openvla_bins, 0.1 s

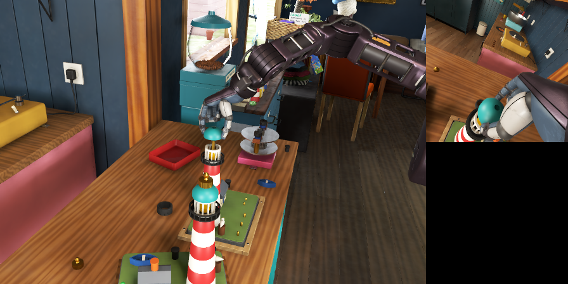R 0 -24 901, -14 96 24, -85 -24 46, 27, tips 13 11 104, 12 64 105, 6 38 55, -9 36 48, -18 34 44. Base. Camera 652, 5 -90 -44

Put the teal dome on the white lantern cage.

128 133 131 128 128 128 38 128 128 128 128 128 128 128 128 128 128 127 129 128 128 128 128 128 128
